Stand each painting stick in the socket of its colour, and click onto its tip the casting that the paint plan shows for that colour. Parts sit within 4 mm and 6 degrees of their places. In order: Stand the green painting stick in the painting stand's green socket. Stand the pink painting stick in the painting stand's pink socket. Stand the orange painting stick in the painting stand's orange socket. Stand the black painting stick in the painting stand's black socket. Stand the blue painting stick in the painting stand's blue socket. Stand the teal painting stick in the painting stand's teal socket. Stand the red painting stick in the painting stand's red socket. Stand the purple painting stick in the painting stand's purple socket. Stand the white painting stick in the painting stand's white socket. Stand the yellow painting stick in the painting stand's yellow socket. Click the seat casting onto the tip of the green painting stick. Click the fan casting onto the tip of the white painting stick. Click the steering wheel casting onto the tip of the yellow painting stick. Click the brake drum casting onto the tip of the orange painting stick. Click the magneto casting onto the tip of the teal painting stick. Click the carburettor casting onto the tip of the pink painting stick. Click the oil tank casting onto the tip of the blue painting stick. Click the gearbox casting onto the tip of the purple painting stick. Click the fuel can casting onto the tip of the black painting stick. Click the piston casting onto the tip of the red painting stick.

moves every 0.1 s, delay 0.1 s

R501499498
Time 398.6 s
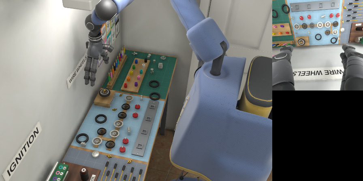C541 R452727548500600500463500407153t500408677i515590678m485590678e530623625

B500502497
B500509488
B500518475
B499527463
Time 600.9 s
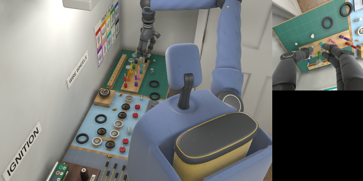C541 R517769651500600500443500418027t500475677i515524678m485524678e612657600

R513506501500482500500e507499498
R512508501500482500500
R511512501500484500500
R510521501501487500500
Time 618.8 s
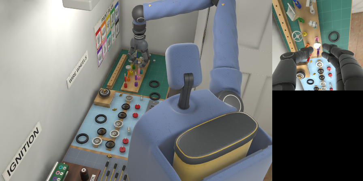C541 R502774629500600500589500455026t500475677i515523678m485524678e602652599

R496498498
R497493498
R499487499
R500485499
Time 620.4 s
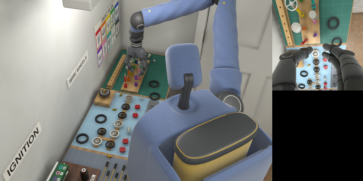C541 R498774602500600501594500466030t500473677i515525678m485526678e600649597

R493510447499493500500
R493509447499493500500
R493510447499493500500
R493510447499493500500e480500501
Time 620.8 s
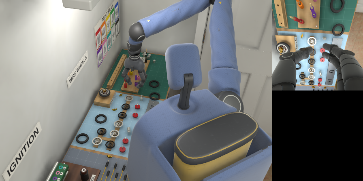C541 R495779577500600501597500477030t500473677i515525678m485526678e593649597

R493510447499492500500e476499500
R493509447499492500500e474500500
R493510447499493500500e471502500
R493510447499493500500e468502499
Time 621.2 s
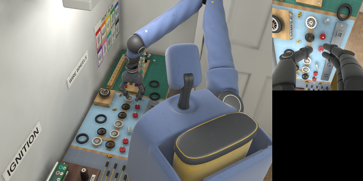C541 R492784557500600501599500487030t500473677i515525678m485526678e580647596

R493510447499493500500e465503498
R493510447499493500500e462503496
R493511448499493500500e459503494
R493514452499494500500
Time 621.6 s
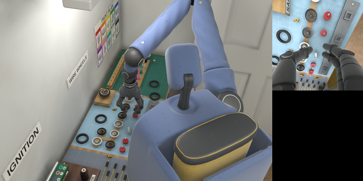C541 R490789535500600501600500498030t500473677i515525678m485526678e561647593

R494517459499495500500
R497522476499496500500
R499523491
R500515499
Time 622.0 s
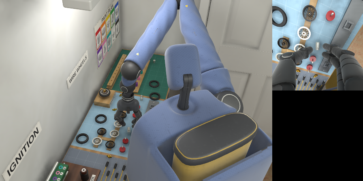C541 R488798524501600500600499504030t500473677i515525678m485526678e547653593

hold
R500499498
R500499498
hold
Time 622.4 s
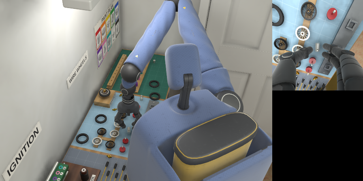C541 R488799524500600500600500504030t500473677i515525678m485526678e546654593

hold
hold
R499500500
Re501499500
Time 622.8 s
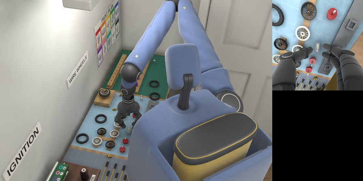C541 R488800524500600500600500504030t500473677i515525678m485526678e546655593

hold
hold
hold
R499504498500498500500t500502500i500498500m500499500
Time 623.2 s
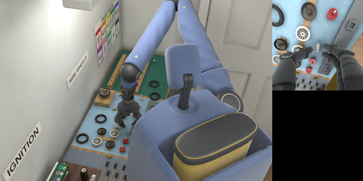C541 R488799524500600500600500504030t500473677i515525678m485526678e546654593

R498509497500497500500t500505499i500496499m500497499
R497514498t500501500i500499500m500499500
R498515499501499500500t500503499i500497499m500497499
R500510499t500499500i500500501m500499500
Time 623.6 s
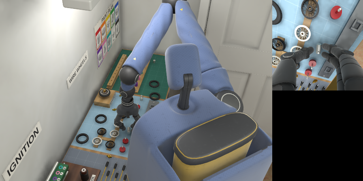C541 R487805524501600500600499507025t500476676i515523678m485524677e542659594

Ri500500501
Ri500501500m500500501
hold
hold
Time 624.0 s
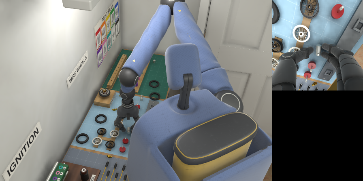C541 R488806524501600500600499507026t500475676i515523678m485523678e541659594

hold
R500499498
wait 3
R500500499
R501501499
hold
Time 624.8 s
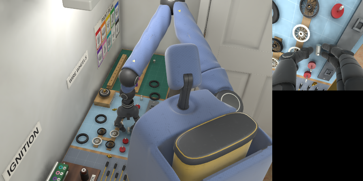C541 R488807524501600500600499507026t500475676i515523678m485523678e541660594

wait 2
Rt500504500i500495500m500495500
hold
Rm500495500
Rt500504501i500495500m500495500
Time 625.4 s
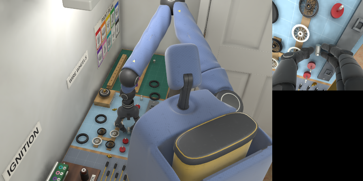C541 R488807524501600500600499507018t500479676i515519678m485519678e541660594

Ri500495500m500495500
Rt500504500
Rt500509496i500493497m500492497
Rt500519491i500486494m500485493
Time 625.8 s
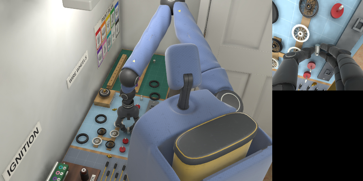C541 R488806524501600500600499507014t500481677i515517679m485517679e541660594

R500492498t500520490i500485493m500484493
R500478498t500519491i500485494e514483496
R500469506500501500500t500518492e527477497
R501469520500503500500e539480502
